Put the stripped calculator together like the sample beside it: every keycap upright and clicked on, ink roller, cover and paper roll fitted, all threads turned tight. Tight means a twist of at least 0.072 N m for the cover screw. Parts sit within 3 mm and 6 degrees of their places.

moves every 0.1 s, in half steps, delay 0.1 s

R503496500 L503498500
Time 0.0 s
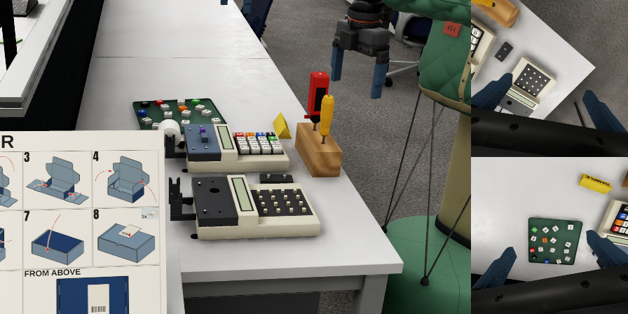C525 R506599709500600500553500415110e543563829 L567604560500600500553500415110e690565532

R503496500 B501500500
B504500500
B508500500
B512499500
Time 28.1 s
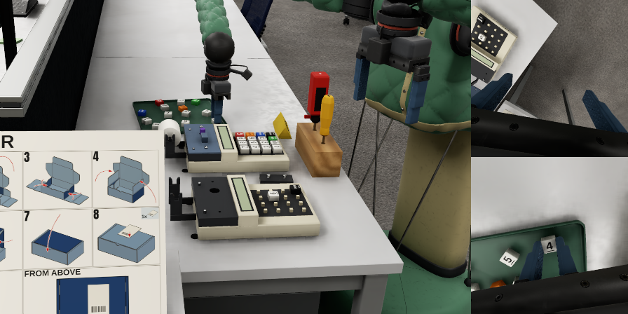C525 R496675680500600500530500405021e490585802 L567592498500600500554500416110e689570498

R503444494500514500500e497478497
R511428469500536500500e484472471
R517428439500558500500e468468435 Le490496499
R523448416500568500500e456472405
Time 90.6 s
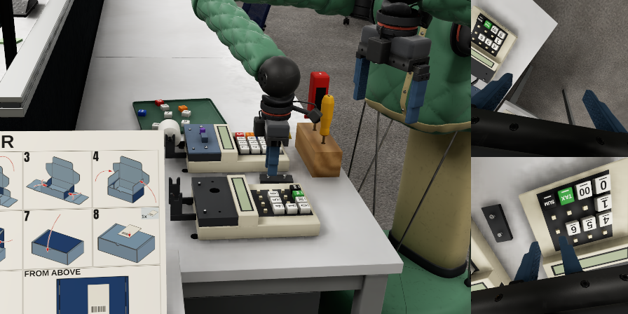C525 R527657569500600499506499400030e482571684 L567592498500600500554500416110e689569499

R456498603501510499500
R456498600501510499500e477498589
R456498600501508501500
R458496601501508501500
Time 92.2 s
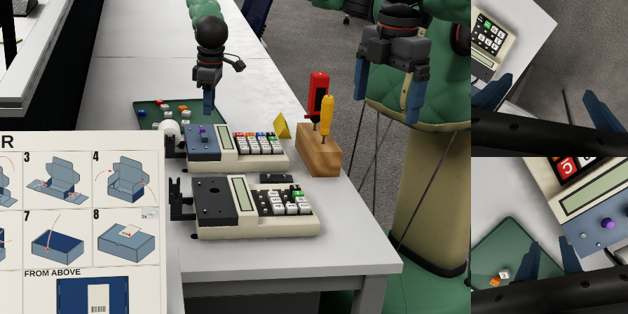C525 R491657652500600500481500402030e480572778 L567592498500600500554500416110e689569499

R458498601501508501500e538516590
R458504598500508500500e541520584
R456512600500510500500e544524584
R462528591500508500500e539526569
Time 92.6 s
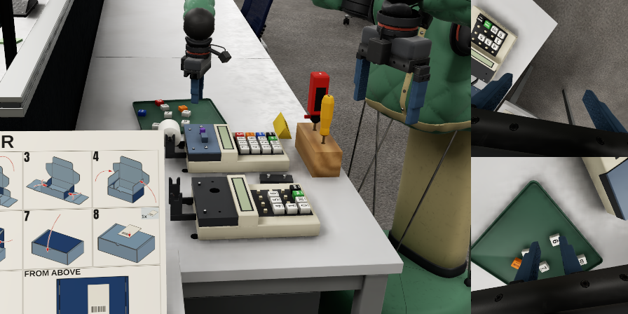C525 R481658677500600500474500403030e490576800 L567592498500600500554500416110e689569499

R467544580500508500500
R478548551501506501500
R490542524501504501500
R499524507
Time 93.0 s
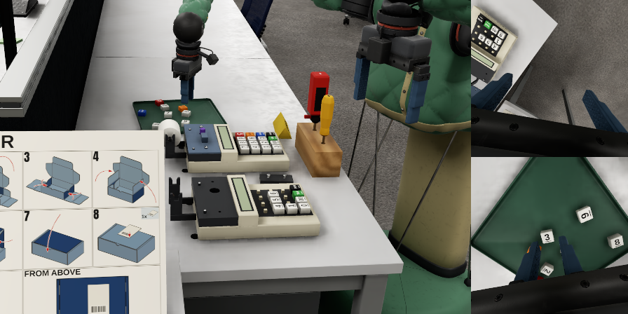C525 R474666692500600500469500405030e498581813 L567592498500600500554500416110e689569499

R500506503500502500500
hold
hold
hold
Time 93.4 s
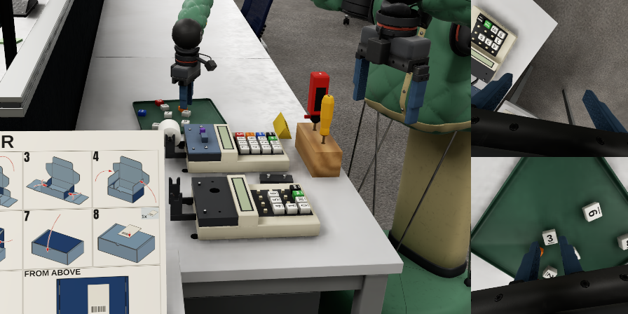C525 R473669694500600500468500405030e498582814 L566592498500600500554500416110e689569499

hold
R503496497
hold
hold
hold
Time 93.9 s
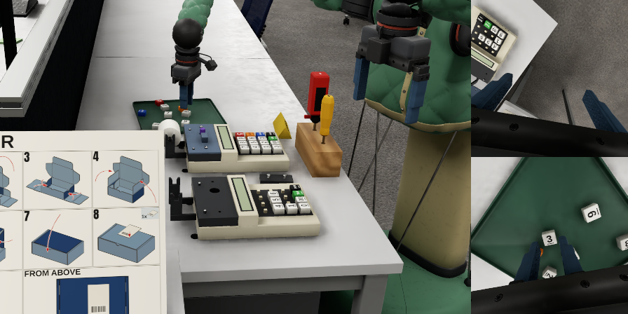C525 R474669693500600500468500405030e498582813 L566592498500600500554500416110e689569499

R501512501
R501524501
R501524501
R501516499
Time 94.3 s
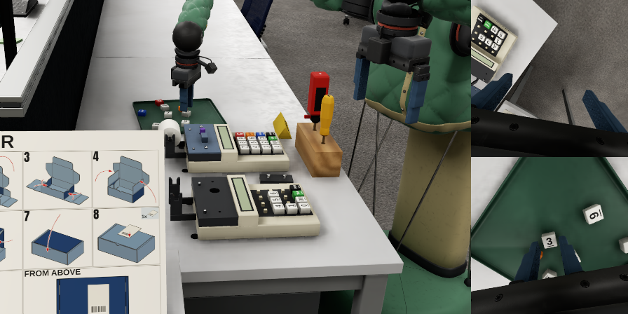C525 R474672693500600500468500405030e497583813 L567592498500600500554500416110e689569499

R503508500
R501502501500500500470
hold
hold
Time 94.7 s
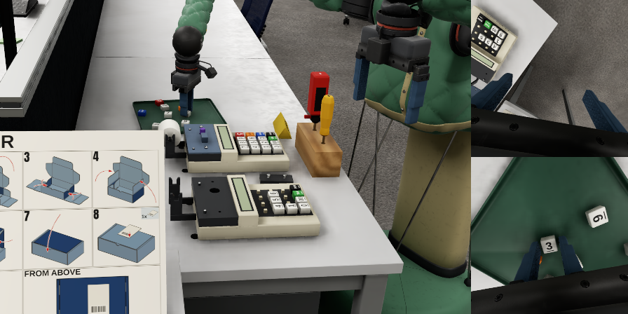C525 R474675693500600500468500405030e497584812 L566592498500600500554500416110e689569499

hold
R501494501
R503470500500502500500e496486493
R504442496500510500500
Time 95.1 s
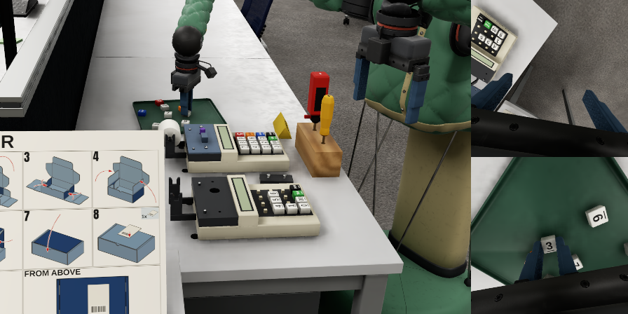C525 R474674693500600500467500405021e497584812 L566592498500600500554500416110e689569499

R515424479500528500500
R530422457500544500500
R546442433500552500500e462472438
R555470417500552500500e452470417
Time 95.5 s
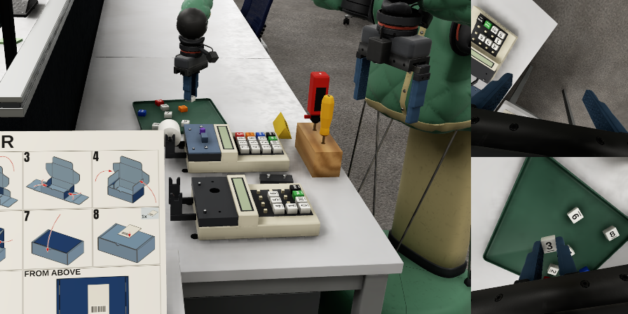C525 R478659686500600500446500416021e496580810 L567592498500600500554500416110e689569499

R559490410500552500500
R561496408500552500500
R561498408500552500500
R559496410499554499500e456488390
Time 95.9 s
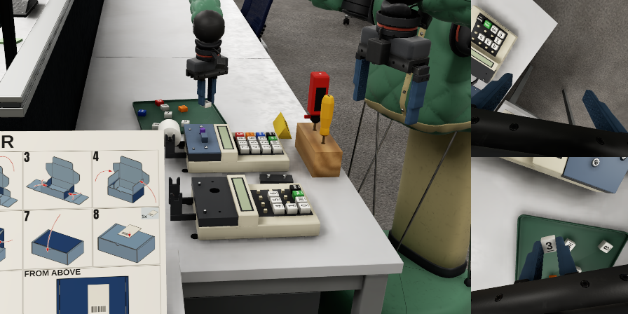C525 R490657667500600501418500443021e486574792 L566592498500600500554500416110e689569499

R559496410497554500500e461484390
R558498409499554501500e465486380
R555500409500552500500e470496382
R554496404499552499500e475496379
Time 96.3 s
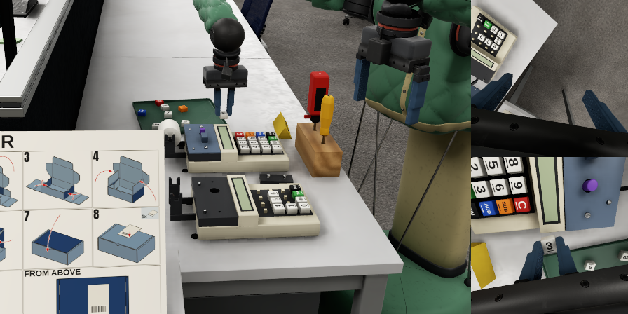C525 R502657647500600501402500479021e478571769 L567592498500600500554500416110e689569499

R552496403497554500500e481496379
R549498406499554501500e488498374
R548498404500554500500e492500376
R544498403499552499500e498504381
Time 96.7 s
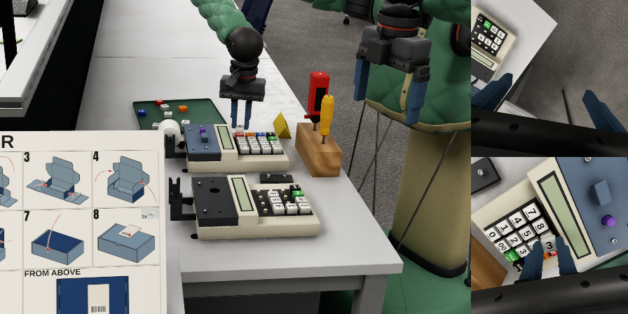C525 R513657625500600501402500519021e474569743 L567592497500600500554500416110e689569499

R542498402497552500500e504506381
R541496400499554501500e509504378
R538496400500552500500e515506381
R537498399499552499500e519510385
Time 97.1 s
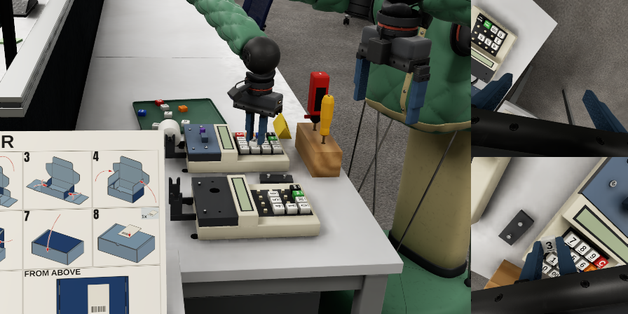C525 R522657603500600501417500555021e474568718 L567592497500600500554500416110e689569499

R535498400497552500500
R534496399499554501500
R534496396499554501500
R534496396499552501500
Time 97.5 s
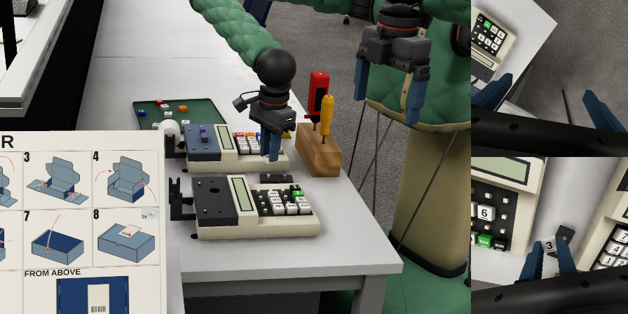C525 R529657581500600501444500583021e479569695 L567592498500600500554500416110e689569499

R534500399499552501500e543512392
R530506409499548501500e542514405
R523514433497538500500e533520429
R514520463497526500500
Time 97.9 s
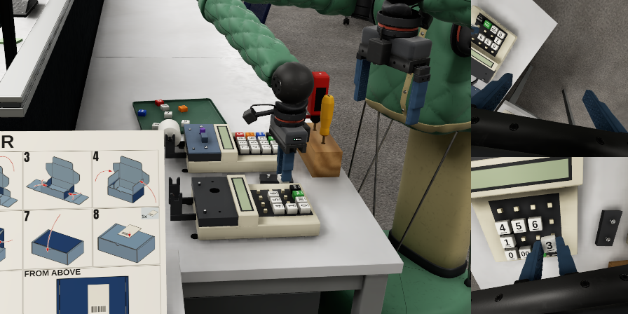C525 R536659559500600501478499598021e487570674 L567592497500600500554500416110e689569499

R505514486
R501502499500504500500
R500498503
hold
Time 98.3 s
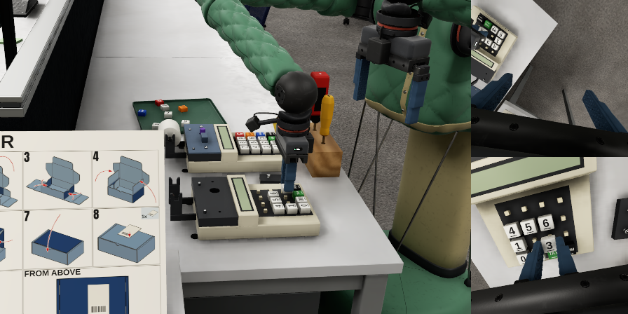C525 R537661556500600500487500599021e490572669 L567592498500600500554500416110e689569499

hold
hold
R499496504
hold
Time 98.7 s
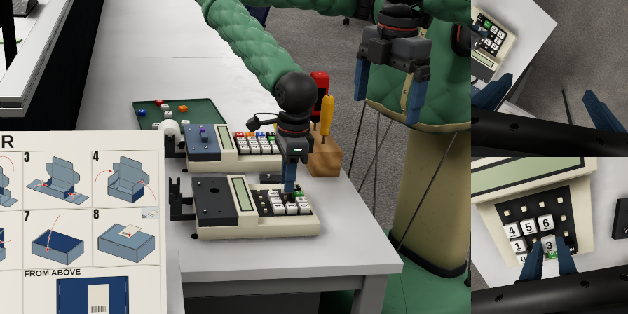C525 R537662556500600500487500599021e490572669 L567592497500600500554500416110e689569499

R500496506
hold
hold
hold
R501506501
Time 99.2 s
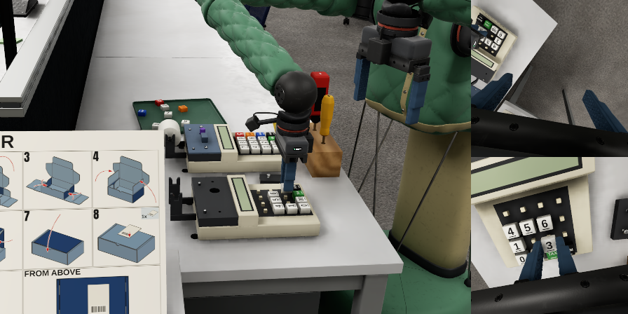C525 R536661557500600500487500599021e489571669 L567592498500600500554500416110e689569499

R501516501
R501518501
R500514503
R500516503
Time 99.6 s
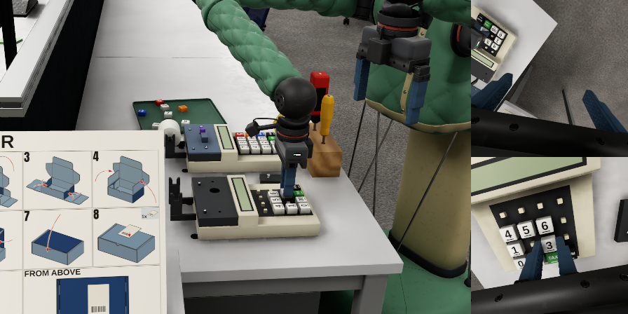C525 R537665556500600500487500599021e489573669 L567592497500600500554500416110e689569499

R501520501
R501514501
R501514501
hold
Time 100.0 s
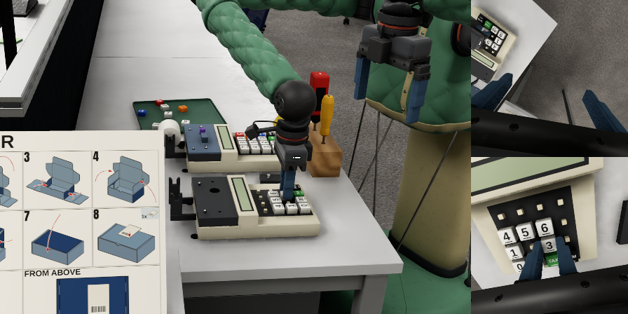C525 R536666556500600500487500599021e489574668 L567592498500600500554500416110e689569499

hold
R501506501
R501500501499498499510
R501498501499498499509
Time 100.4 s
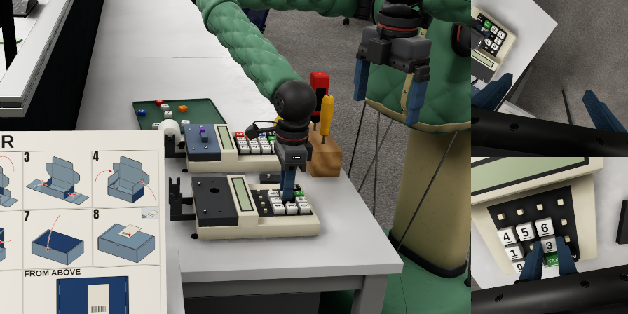C525 R536666556500600500487500599021e490575668 L567592498500600500554500416110e689569499

hold
hold
R500490506
R497470514
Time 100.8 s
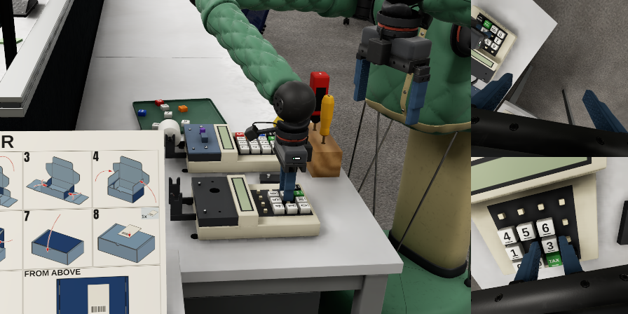C525 R537666556500600500486500599030e489575668 L567592497500600500554500416110e689569499

R489452528500498500500
R474454558500496500500
R460466587500494500500
R454482603500494500500
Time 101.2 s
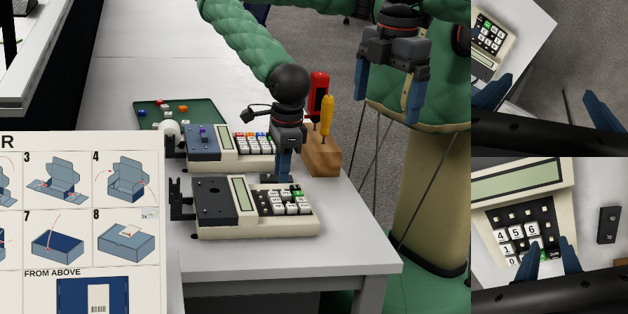C525 R533658565500600500484500599030e486570676 L567592498500600500554500416110e689569499

R452490607500494500500e466492592
R454496605500492500500
R454496605500492500500
R454498605503494500500
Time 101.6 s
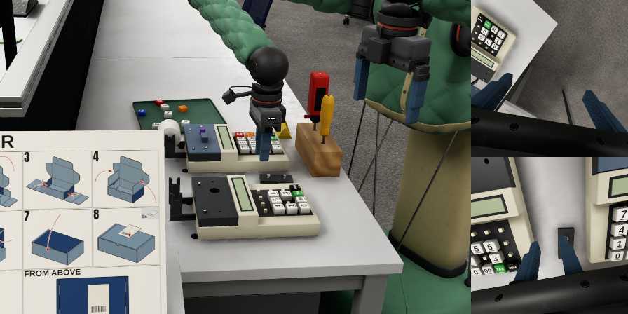C525 R523657587500600499479501598030e478567698 L567592498500600500554500416110e689569499

R452498607503494500500
R454498605500492500500e486502601
R452498604500494500500e489502606
R452496604500494500500e495504606
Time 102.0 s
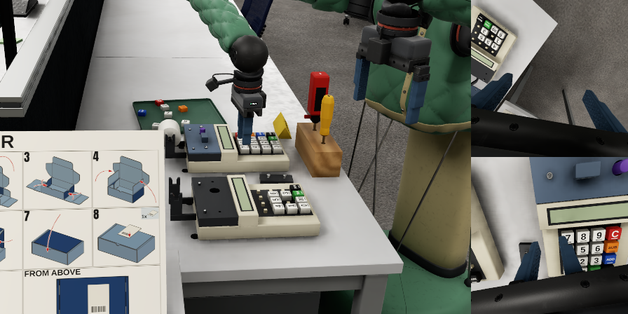C525 R513657609500600499474501596030e474567722 L567592498500600500554500416110e689569499

R452498607501494499500
R452498607503492500500
R454498605501492501500
R454498603500494500500e514508603
